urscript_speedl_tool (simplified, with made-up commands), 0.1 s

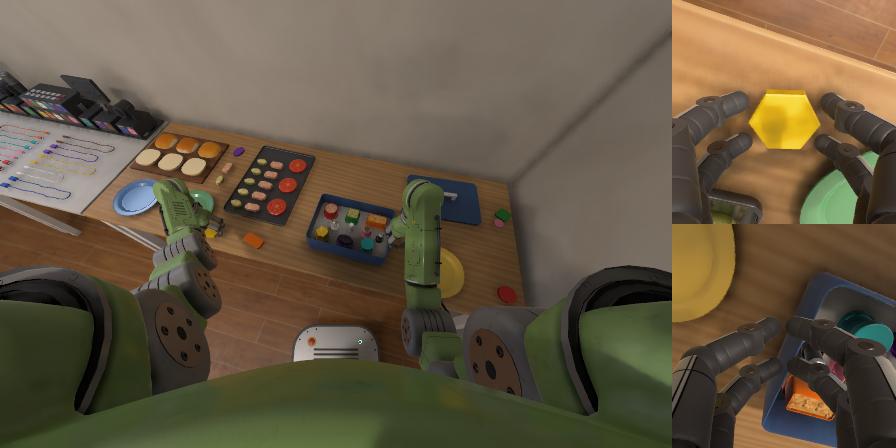R 213 696 328, 0 100 0, -100 0 -10, 3, tips 18 -10 146, 18 9 146, -18 9 146, -18 -9 146. L -506 805 424, 0 100 0, -100 0 -2, 52, tips 19 34 147, 18 -34 146, -18 -34 147, -18 34 146. Base. Head 0 60. Camera 820, 0 87 49, 100 0 0

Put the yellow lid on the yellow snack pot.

right: speedl(in_tool([0.000, 0.000, 0.000, 0.00, 0.00, 0.00]), a=5)
right: rq_move(249)
right: set_thumb([0.000, 0.000, 0.000])
right: set_index([0.000, 0.000, 0.000])
right: set_middle([0.000, 0.000, 0.000])
right: set_ring([0.000, 0.000, 0.000])
left: speedl(in_tool([0.000, 0.000, 0.000, 0.00, 0.00, 0.00]), a=5)
left: rq_move(149)
left: set_thumb([0.000, 0.000, 0.000])
left: set_index([0.000, 0.000, 0.000])
left: set_middle([0.000, 0.000, 0.000])
left: set_ring([0.000, 0.000, 0.000])
set_base([0.000, 0.000, 0.00])
set_head([0.00, 0.00])
